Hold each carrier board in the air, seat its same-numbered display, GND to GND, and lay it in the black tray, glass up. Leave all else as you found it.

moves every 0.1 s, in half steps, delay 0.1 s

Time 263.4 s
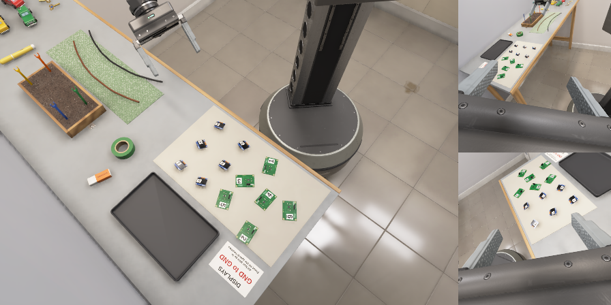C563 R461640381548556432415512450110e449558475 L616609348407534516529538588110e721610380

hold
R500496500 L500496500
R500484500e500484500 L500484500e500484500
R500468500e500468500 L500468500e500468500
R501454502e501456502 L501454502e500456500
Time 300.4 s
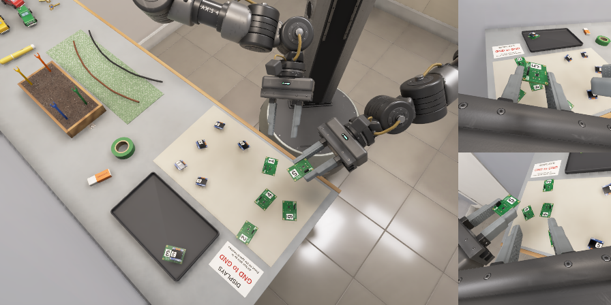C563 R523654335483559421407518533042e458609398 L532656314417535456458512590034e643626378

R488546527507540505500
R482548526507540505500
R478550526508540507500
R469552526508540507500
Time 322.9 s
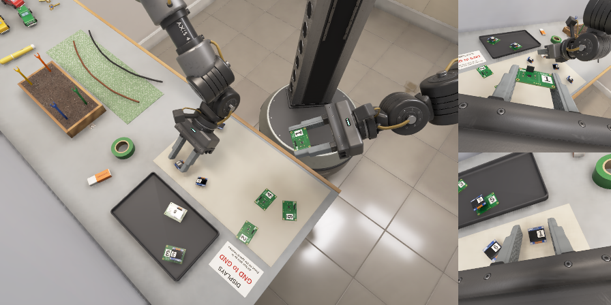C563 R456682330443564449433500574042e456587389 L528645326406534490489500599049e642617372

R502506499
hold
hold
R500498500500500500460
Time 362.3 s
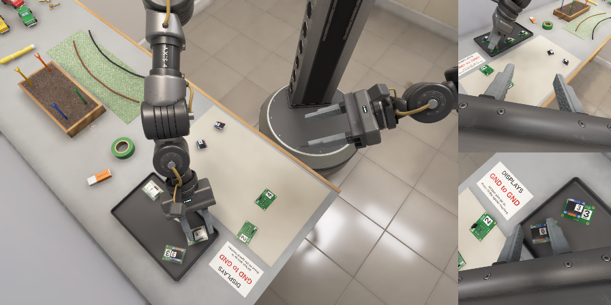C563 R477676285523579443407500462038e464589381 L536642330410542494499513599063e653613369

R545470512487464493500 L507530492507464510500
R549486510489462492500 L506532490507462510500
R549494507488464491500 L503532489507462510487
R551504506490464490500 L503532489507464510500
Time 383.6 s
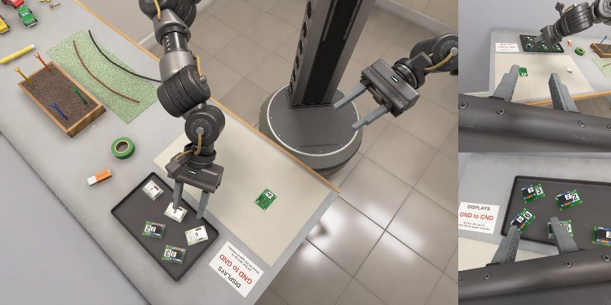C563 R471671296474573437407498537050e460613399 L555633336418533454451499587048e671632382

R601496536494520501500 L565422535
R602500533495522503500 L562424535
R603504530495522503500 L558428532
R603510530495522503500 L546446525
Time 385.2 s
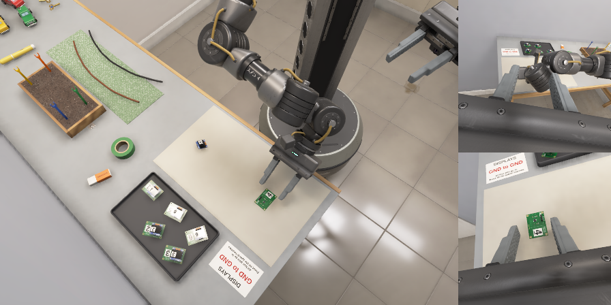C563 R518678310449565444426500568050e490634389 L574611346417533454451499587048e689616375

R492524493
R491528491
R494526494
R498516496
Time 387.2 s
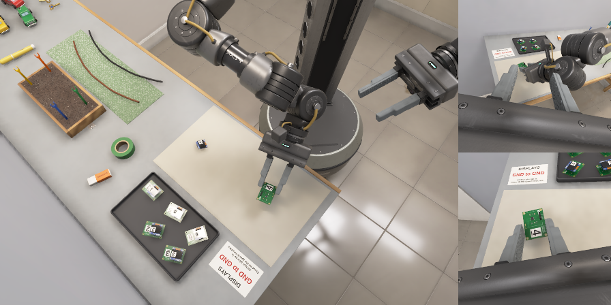C563 R516671309467561428409498541034e475619386 L559622331413537469468506595051e678616371

R497470504496460502500 L436546441493520492500
R495472503496460502500 L439542447494518494500
R495472503496460502500 L451532461495512496500
R496472502494460501500 L467522477498506496500
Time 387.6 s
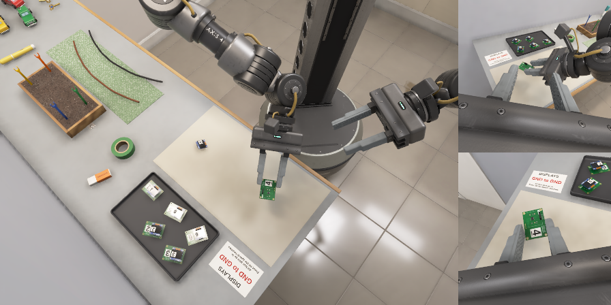C563 R516665309487560421401497514034e463598385 L546632319411540479482510598051e663611367

R499470503494458501500 L485510490
R501472502494458501500
R501474502494460501500 L502500499
R501476502493460499500
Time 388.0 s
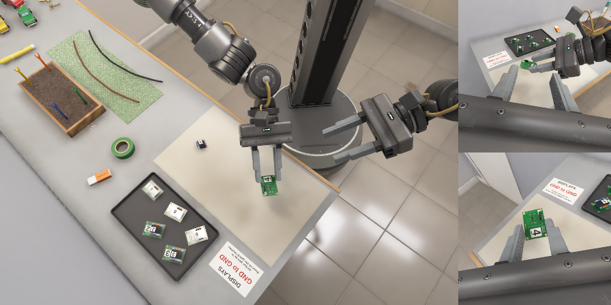C563 R515660310510557418401495485034e455590392 L543634317411541480483511598051e657608366

R500476500495460498500
R501478502495460498500
R501478502496460500500
R502478504496460500500
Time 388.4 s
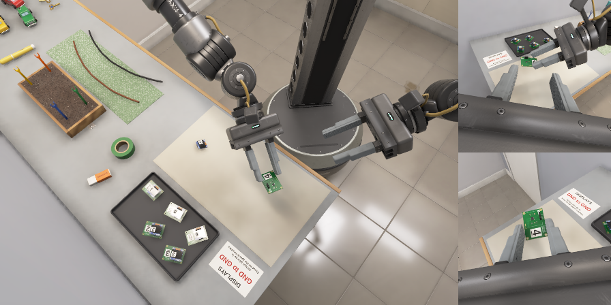C563 R515655310533553422409495458034e450586399 L543634317411541480483511598051e657608366

R503478501495460498500
R502480504495460498500
R504480503495460498500
R504478503496460497500
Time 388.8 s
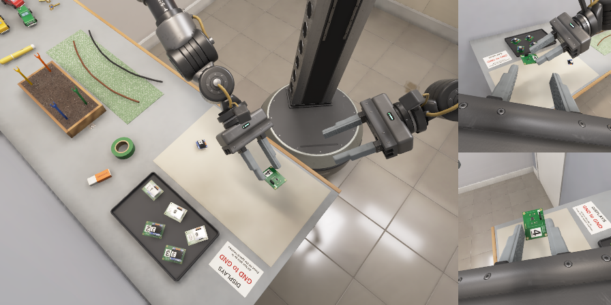C563 R516651311554550432425493435034e447583402 L543634317411541480483511598051e657608366

R506480503495460496500
R506480503495460496500
R506480503496460497500e512486475
R509480504496460497500
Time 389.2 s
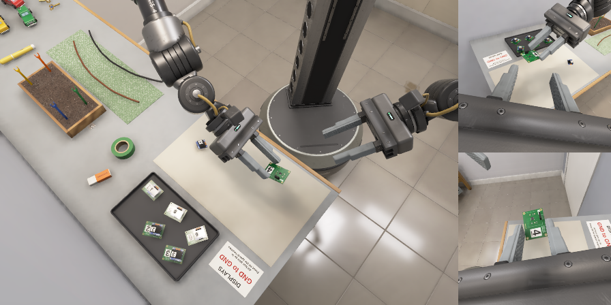C563 R517646311572547449446492416034e448582401 L543634317411541480483511598051e657608366

R511480503495460496500
R511482503497460495500
R512482505498460496500
R515480506498460496500
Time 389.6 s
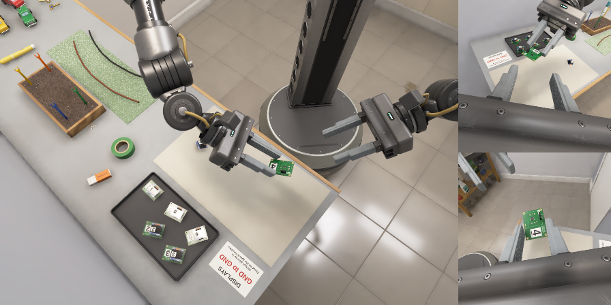C563 R519642312586543473474491404034e453579392 L543634317411541480483511598051e657608366

R519480506497460495500
R523480505497460495500
R531482506498460496500
R538482507498464496500
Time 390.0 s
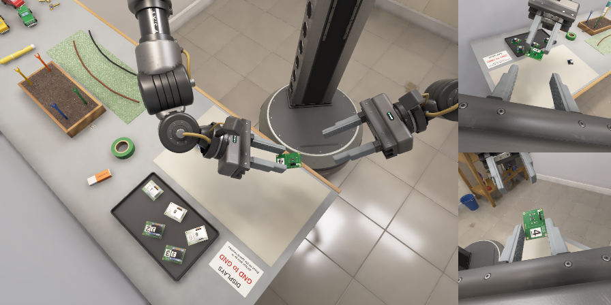C563 R523638313592540498502489401034e461577381 L543634317411541480483511598051e657608366

R543484508501472497500
R541488509501482497500
R527494508
hold
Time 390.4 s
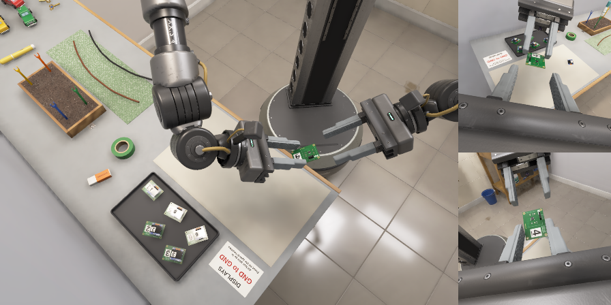C563 R531636315592538511516489402034e467576375 L543634317411541480483511598051e657608366

hold
hold
hold
L492504498
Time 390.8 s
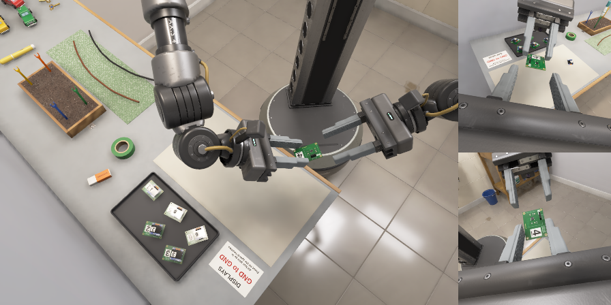C563 R531636315592538511516489402034e467576375 L543634317411541480483511598051e657608366

L477510496
L462516493501500502500
L455520493
L462516493
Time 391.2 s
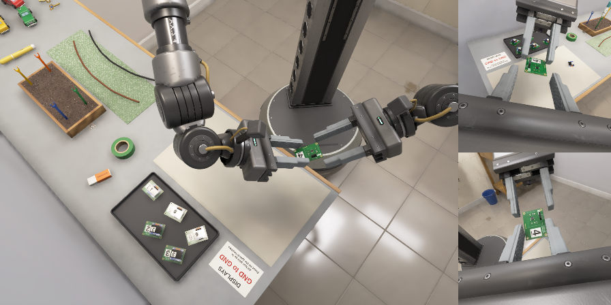C563 R531636315592538511516489402034e467576375 L537637316411540481483510598051e649608367

L477512495
L492504498501498502500
L497500499
hold
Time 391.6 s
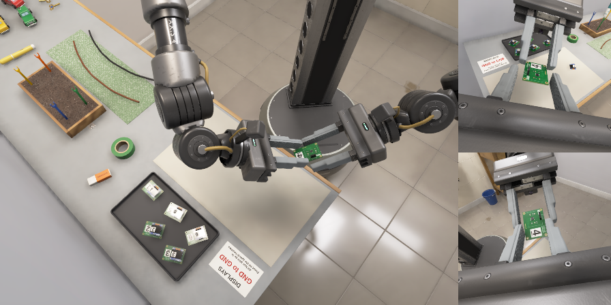C563 R531636315592538511516489402034e467576375 L533638315410540480483510598051e645608367

L500500500500500500460
L501500502500500500460
L501500502500500500460
L500500500500500500460
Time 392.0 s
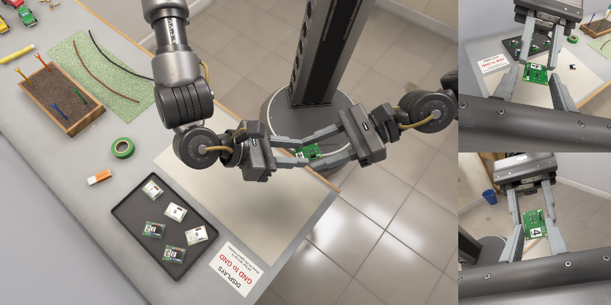C563 R531636315592538511516489402034e467576375 L533638315410540480483510598035e645608367

L502500499500500500465
hold
R500500500500498500512
L500500500
hold
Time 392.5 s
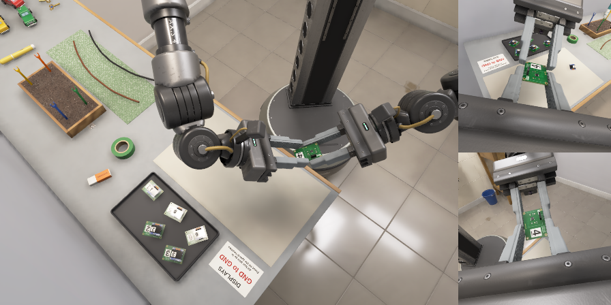C563 R531636315592538511516489402045e467576375 L533638315410540480482510598034e645608367

R501498502
R501498502500502500500
R496496502500508500500
R493492499501516502500
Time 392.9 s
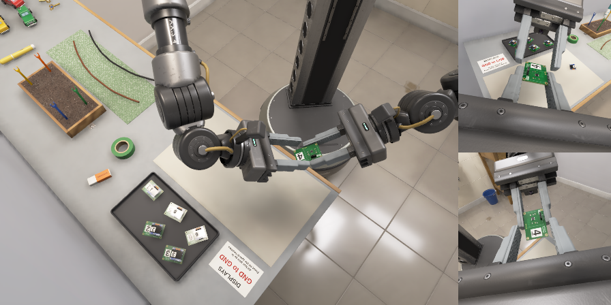C563 R531636315592538510516489402046e466576376 L533638315410540480483510598034e645608367

R487488500501526502500
R482484501501534502500
R479482503501538502500
R479482503501540502500
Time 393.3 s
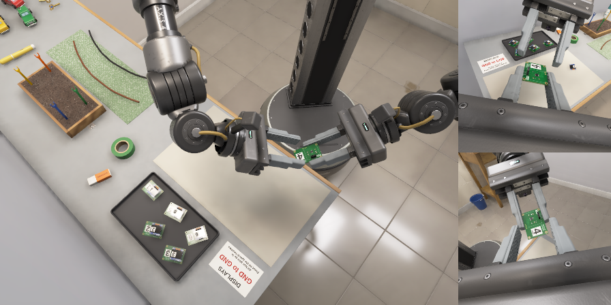C563 R529634315592539496500490400046e459575383 L533638315410540480483509598034e645608367

R481486503501540502500
R481488503501540502500
R480488504501540502500
R480488504503540501500
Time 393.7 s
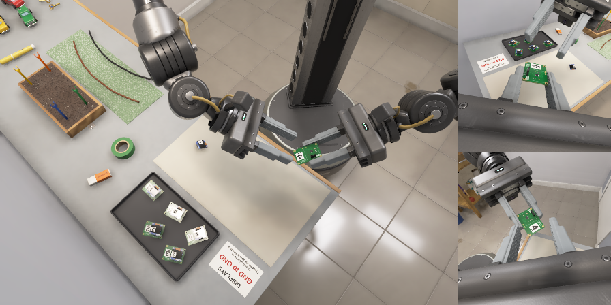C563 R524631315587541471472491404046e450575396 L533638315410540480483510598034e645608367

R481490506503540501500
R481490506503540501496
R479494507503540501500
R479496507503540501500
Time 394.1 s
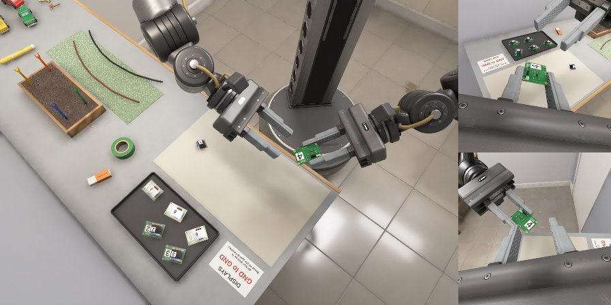C563 R520628317573542446443492418042e443575409 L533638315410540480483510598034e645608367

R480496509501540502500
R480498509503540501500
R479500511503540501500
R479500511502540499500
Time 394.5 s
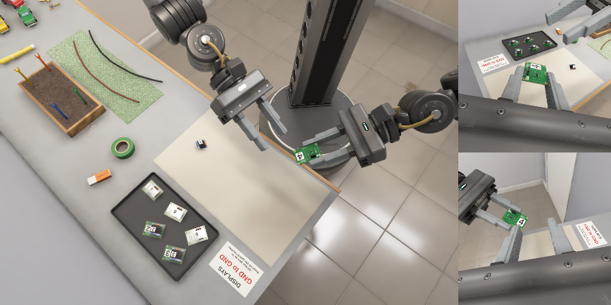C563 R515628318554544428422493437042e441575415 L533638315410540480483510598034e645608367

R479502511502540499500
R480506513503542501500
R480508513503542501500e503500489
R480510513502540499500
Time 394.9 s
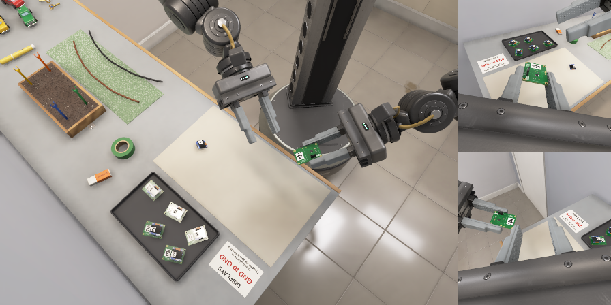C563 R511629320534545417409494459042e440576416 L533638315410540480483510598034e645608367

R478508514502540499500
R479512516504540498500
R478514519504540498500
R478518519503540501500
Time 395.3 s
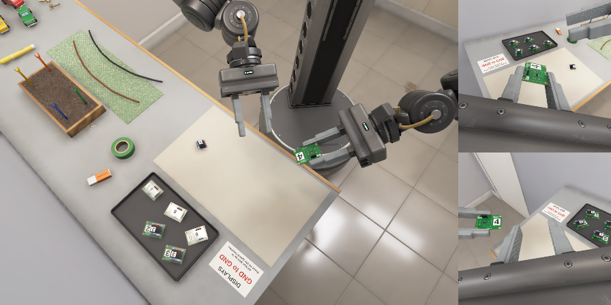C563 R507631324510546412401495486042e442577413 L533638315410540480483510598034e645608367

R482516517503534501500
R486514512502528499500
R487510509500524500500e511540487
R496512509502520499500e509560500
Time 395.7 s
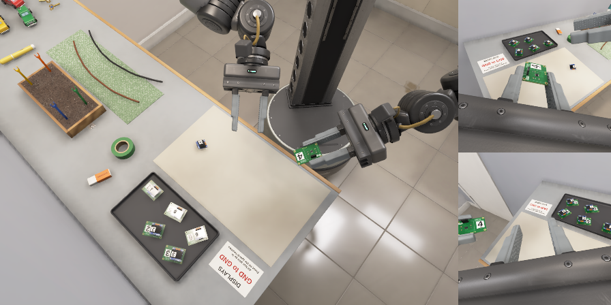C563 R503634327488548413401496512042e445582407 L533638315410540480483510598034e645608367

R497514511504514498500e504562511
R488506507500514500500e503548519
R485504506498514501500e502532512
R488504507498512501500e505522504
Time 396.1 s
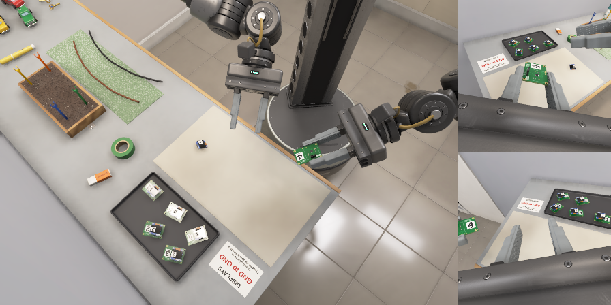C563 R501636329478549415403496523042e446593410 L533638315410540480483510598034e645608367

R493508508500510500500e505516497
R493508508500512500500e507516496
R488514511502520499500e511518487
R483524519501530497500e517526481
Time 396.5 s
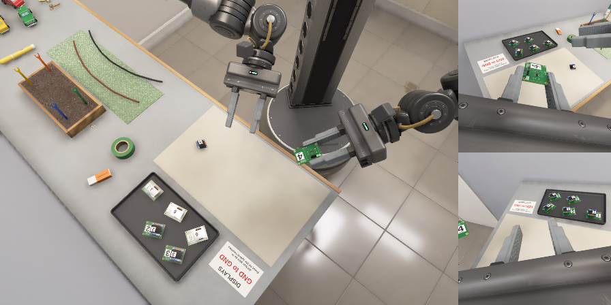C563 R499638330472548417405497530042e446595409 L533638315410540480483510598034e645608367

R477534524501538497500e521534480
R474538528501540497500
R472542529502540499500
R470546532502540499500
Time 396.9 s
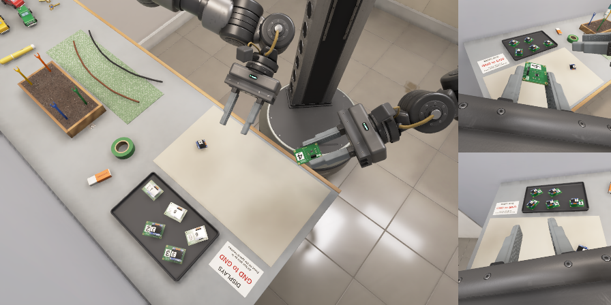C563 R494645336452550428416498555042e451603405 L533638315410540480483510598034e645608367

R468550533501540497500
R466556534501542497500
R464564533501542497500
R459574534501540497500
